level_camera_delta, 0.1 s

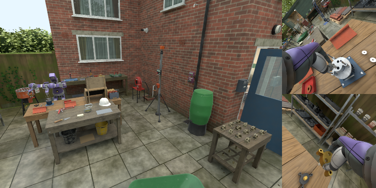R -2389 1060 2812, -4 100 -4, -72 -6 -70, 42, tips 15 17 125, 24 76 126, 6 72 126, -10 43 56. L -2114 1114 2930, 7 100 6, -42 -2 91, 2, tips 15 -34 124, 17 -56 126, 6 -45 63, -10 -43 55. Base. Camera 2097, 0 34 94, 100 -1 0

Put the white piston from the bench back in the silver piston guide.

R500498501500500500485t501524495i498489498m500488496r500500500 L500514500500500500499t501491497i501510496m500500500r500500500 B500500500
